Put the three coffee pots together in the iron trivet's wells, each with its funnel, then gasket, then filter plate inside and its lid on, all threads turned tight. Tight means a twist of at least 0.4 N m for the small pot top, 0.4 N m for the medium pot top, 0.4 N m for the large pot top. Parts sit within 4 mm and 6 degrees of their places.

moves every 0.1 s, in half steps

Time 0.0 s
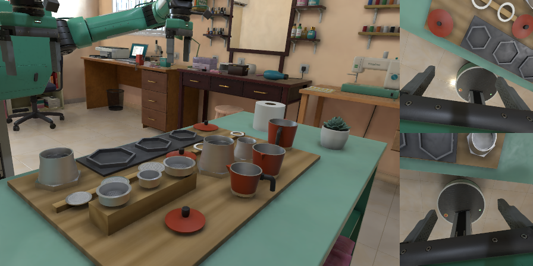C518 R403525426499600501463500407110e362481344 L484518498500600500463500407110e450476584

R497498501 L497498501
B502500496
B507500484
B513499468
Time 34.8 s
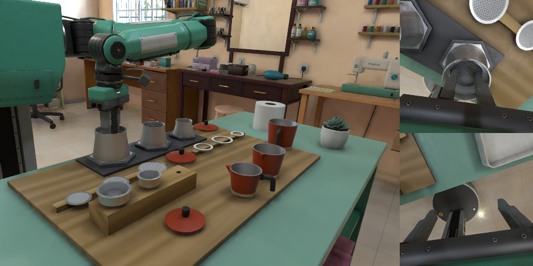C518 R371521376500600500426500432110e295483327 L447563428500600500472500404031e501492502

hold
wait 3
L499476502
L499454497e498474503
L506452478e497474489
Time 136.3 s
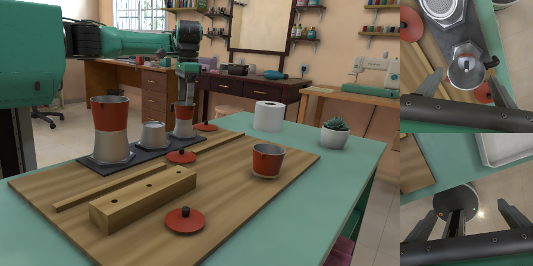C518 R372521376500600500426500432110e295484327 L492549484500600500457500590082e476506575

L497498501500388500500
L497498501500388500500
L497500501500394500500
L497516501500420500500
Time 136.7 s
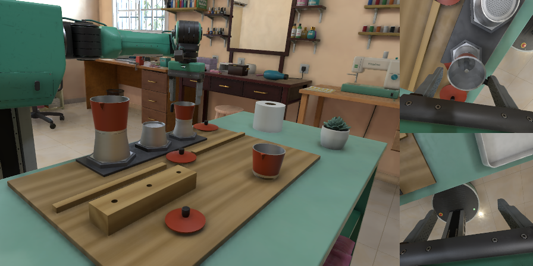C518 R372521376500600500426500432110e295484327 L492549484500600500405500531082e476505576

L497532501500450500500
L497528501500476500500
L498514499500492500478
hold
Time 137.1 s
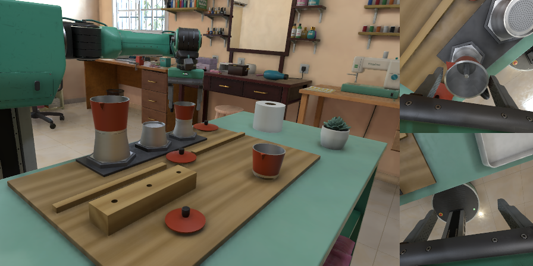C518 R372521376500600500426500432110e295484327 L492555484500600500400500508074e476505576

hold
hold
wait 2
L499498502500546500500
L499498502500590500500
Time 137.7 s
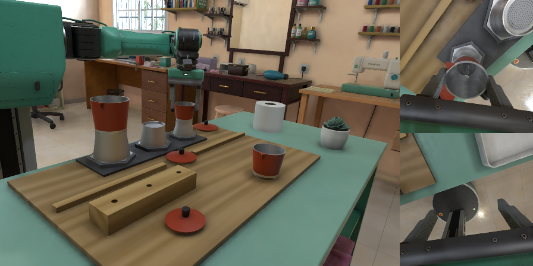C518 R372521376500600500426500432110e295484327 L492555484500600500402500520070e476505576

L499498502500608500500
L497500501500608500500
L497500501501610498500
L497500501501610498500
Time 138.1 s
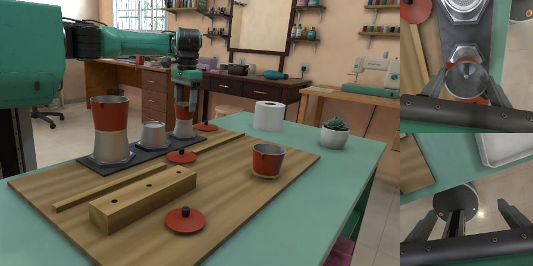C518 R371521376500600500426500432110e295484327 L492555484500600500446500584070e476505576

L499498502500610500500
L499498502500610500500
L499498502500610500500
L497498501500610500500
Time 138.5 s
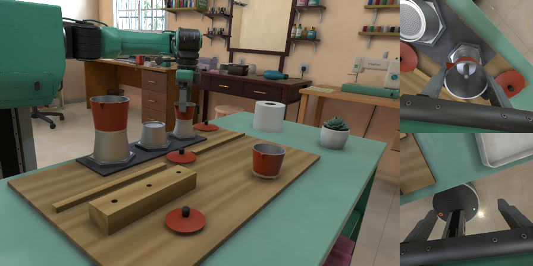C518 R371521376500600500426500432110e295484327 L492555484499600500524500597070e476505576

L497500501500608500500
L497500501498610499500
L497498501498610499500
L499498502500610500500
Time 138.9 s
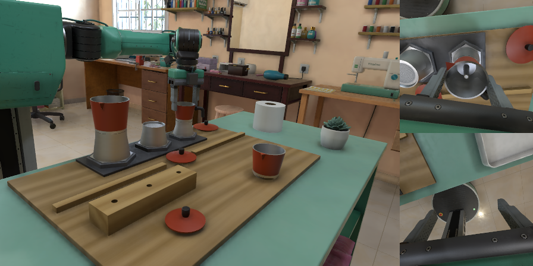C518 R371521376500600500426500432110e295484327 L492555484500600500587500550070e476505576

L499498502500610500500
L499498502500608500500
L497500501498608499500
L497500501499610497500
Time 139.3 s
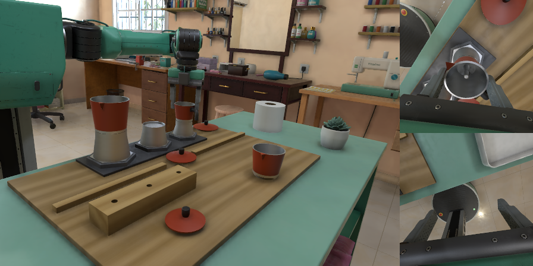C518 R371521376500600500426500432110e295484327 L492555484500600500596500472070e476505576

L497500501500610500500
L499498502500610500500e506506497
L499498502500610500500
L499498502500610500500
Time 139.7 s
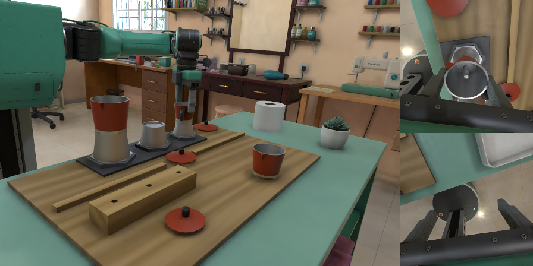C518 R372521376500600500426500432110e295485327 L492555484500600500546500411070e476505576

L499498502500610500500
L497500501500610500500
L497500501501608498500
L497500501501608498500
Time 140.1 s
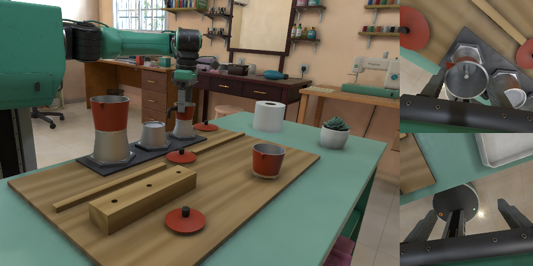C518 R371521376500600500426500432110e295484327 L492555484500600500468500405070e476505576

L499498502500610500500
L499498502500608500500
L499498502500592500500
L497498501501572498500
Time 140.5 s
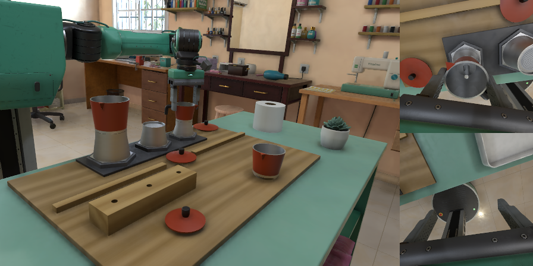C518 R371521376500600500426500432110e295484327 L492555484500600499412499453070e476505576

L497498501501542498500
hold
L499498502
hold
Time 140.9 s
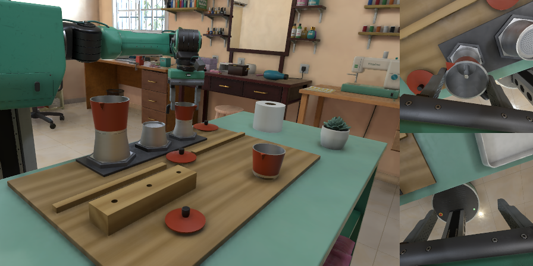C518 R372521376500600500426500432110e295484327 L492555484500600500405500470070e476505576

L499498502500500500512
hold
hold
hold
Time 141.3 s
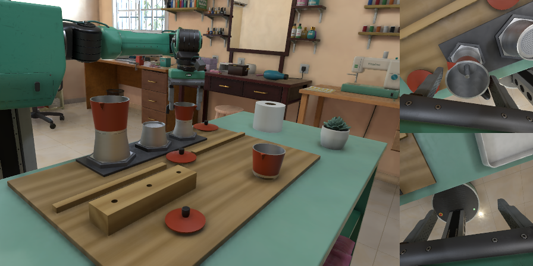C518 R372521376500600500426500432110e295484327 L492555484500600500405500470082e476505576

L497498501500494500500
L497498501500462500500
L497498501500424500500
L497498501500406500500
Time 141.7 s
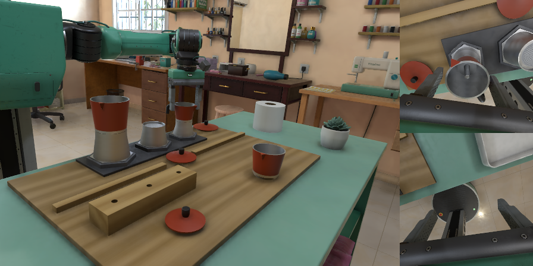C518 R372521376500600500426500432110e295484327 L492555484500600500417500445082e476505576

L497498501500404500500
L498498499500404500500
L498498499500402500500
L497498501500404500500
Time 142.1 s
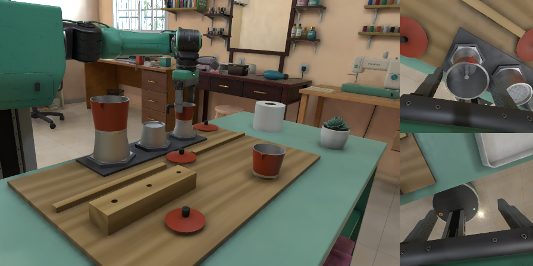C518 R372521376500600500426500432110e295484327 L492555484500600500473500404082e476504576

L497498501500410500500
L497498501500442500500
hold
hold
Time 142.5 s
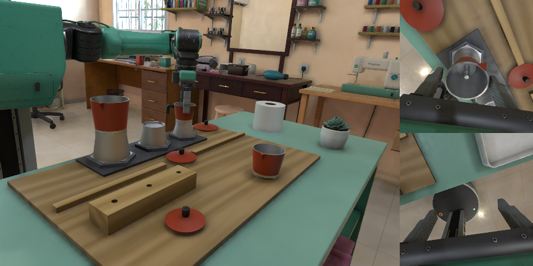C518 R372521376500600500426500432110e295484327 L492555484500600500516500401082e476504576

L497498501500500500500
L497498501500500500478
hold
hold
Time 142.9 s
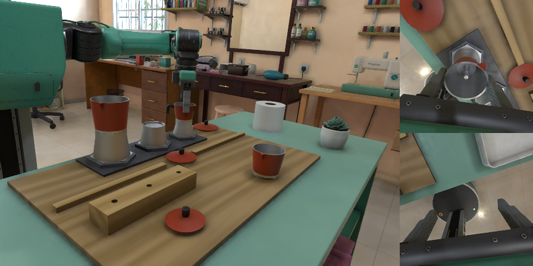C518 R372521376500600500426500432110e295484327 L492555484500600500516500401070e476504576

hold
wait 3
L497498501500530500500
L497498501500558500500
L497498501500570500500
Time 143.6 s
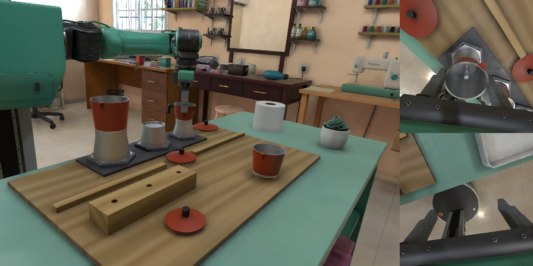C518 R372521376500600500426500432110e295484327 L492555484500600500496500400070e476504576

L497498501500570500500
L497498501500570500500
L497498501500566500500
L497498501500542500500
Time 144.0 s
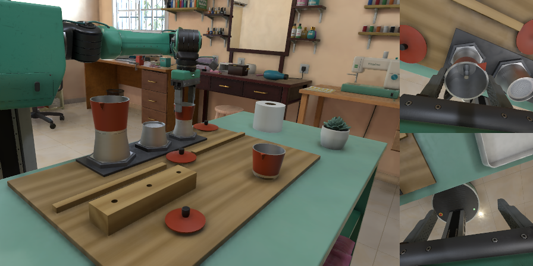C518 R372521376500600500426500432110e295484327 L492555484500600500449500414070e476504576

L497498501500518500500
hold
hold
L499498502500504500512
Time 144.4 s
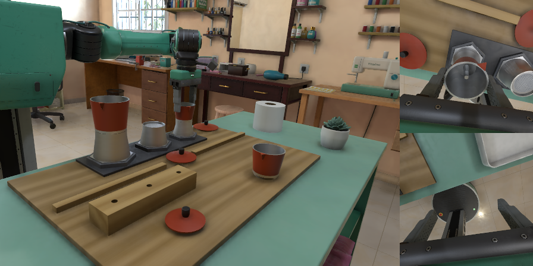C518 R372521376500600500426500432110e295484327 L492555484500600500444500417070e476504576

hold
hold
L497498501
hold
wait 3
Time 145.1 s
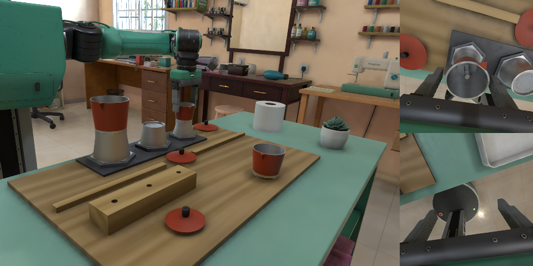C518 R372521376500600500426500432110e295484327 L492555484500600500442500418082e476504576

L496498500
hold
hold
hold
Re499492497 L498472499e502486497
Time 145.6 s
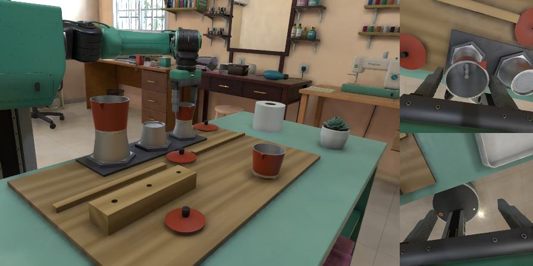C518 R372521376500600500426500432110e295484327 L492555484500600500442500418082e476504576

L501450498500496500500
L513452485500486500500
L528470467500476500500
L548486447500472500500
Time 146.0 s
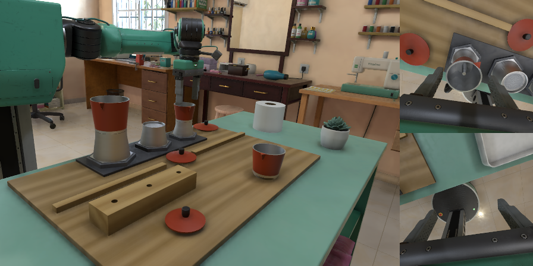C518 R371521376500600500426500432110e295483327 L495547481500600500450500413082e479504572

L563498434500470500518
L569506427500470500500
L569508427500468500500
L567508426501468498500
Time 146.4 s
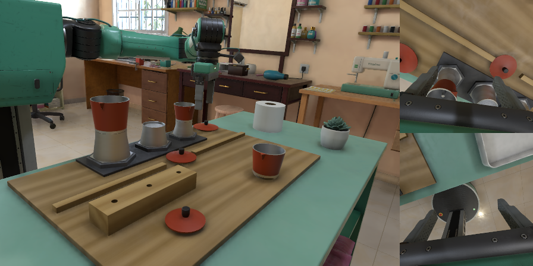C518 R372521376500600500426500432110e295483327 L509548465499600500471500404100e490510555

L569508427499470497500
L570510425499470497500
L569508427499470497500
L569508427499470497500
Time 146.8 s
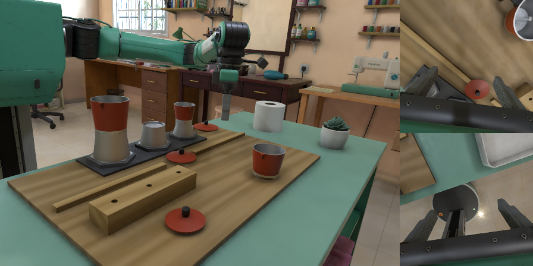C518 R372521376500600500426500432110e295483327 L524550449499600500494500400100e498514537

L569508427498470499500
L570510425500470500500
L570508425501470498500
L568510428499470497500
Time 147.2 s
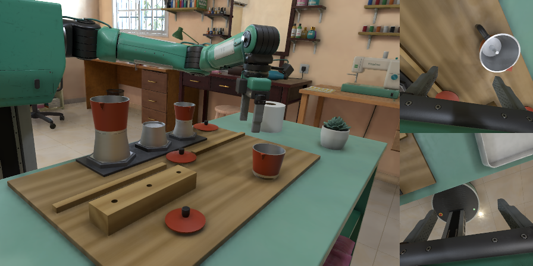C518 R372521376500600500426500432110e295483327 L540552433498600500516501401100e501516516

L563514434499468497500
L547520453499468497500
L529524473499472497500
L513514489499482497500
